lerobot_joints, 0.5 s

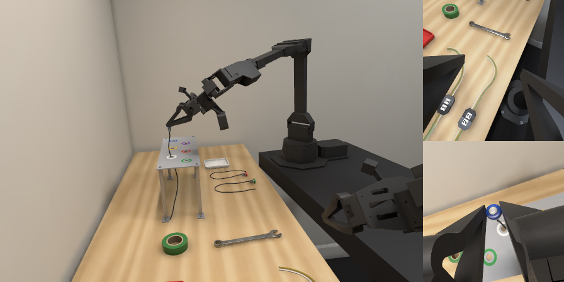R joints 28 4 101 -50 40 -111, 550 -327 262, 80 -14 -59, -19 -98 -2, 16. L joints 42 -7 126 59 28 93, 316 131 190, 22 -74 -64, -98 -18 -13, 66. Camera 589 467 443, -18 -94 -29, -98 21 -5
{"right_j1.pos": 27.6, "right_j2.pos": 3.7, "right_j3.pos": 100.5, "right_j4.pos": -50.1, "right_j5.pos": 40.1, "right_j6.pos": -111.4, "right_grip.pos": 25, "left_j1.pos": 41.6, "left_j2.pos": -7.3, "left_j3.pos": 126.2, "left_j4.pos": 59.1, "left_j5.pos": 28.3, "left_j6.pos": 92.8, "left_grip.pos": 100}

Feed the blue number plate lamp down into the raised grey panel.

{"right_j1.pos": 27.3, "right_j2.pos": 6.0, "right_j3.pos": 105.7, "right_j4.pos": -57.3, "right_j5.pos": 35.0, "right_j6.pos": -102.9, "right_grip.pos": 18, "left_j1.pos": 41.6, "left_j2.pos": -7.3, "left_j3.pos": 126.2, "left_j4.pos": 59.1, "left_j5.pos": 28.3, "left_j6.pos": 92.8, "left_grip.pos": 100}
